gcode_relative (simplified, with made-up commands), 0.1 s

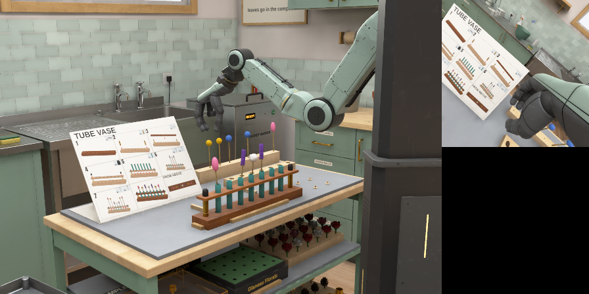R 458 521 254, -2 -2 -100, 61 79 -3, 33, tips 19 30 149, 31 82 150, 9 82 150, -13 48 80. Base. Camera -1382 484 592, 98 0 -22, 0 -100 -1

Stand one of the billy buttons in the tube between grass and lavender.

G91 G1 X23.4 Y2.1 Z-0.9 A0.1 B-0.1 C-1.0 S33.0
